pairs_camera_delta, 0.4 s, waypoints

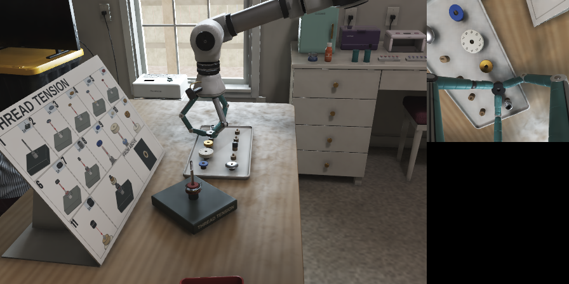R -5 1 1101, 3 89 45, -44 -40 81, 21, tips 0 -16 166, 15 9 166, -15 9 166. Base. Camera 494, -3 -89 -45

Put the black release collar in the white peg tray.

position x=+0 y=+8 z=+4 grip=-15 thumb thumb_x=+0 thumb_y=+7 thumb_z=-3 index index_x=-11 index_y=-5 index_z=-5 middle middle_x=+11 middle_y=-6 middle_z=-7 | base forward=+0 left=+0 turn_left=+0.0
